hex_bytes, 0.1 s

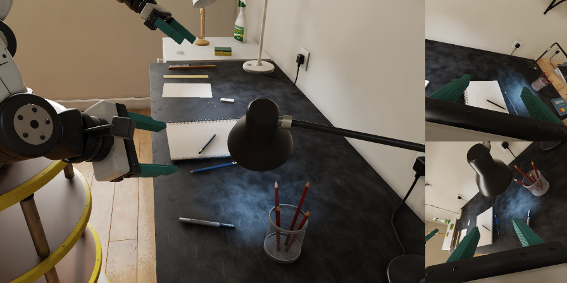R -76 339 513, 54 51 67, 30 63 -72, 72. L -73 305 1088, 79 50 -35, -26 -24 -94, 110. Camera 613, 2 53 85, 100 -4 0

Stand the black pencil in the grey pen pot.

7AE7B78E07BF7F59376B07FF7FB7FF800800800000
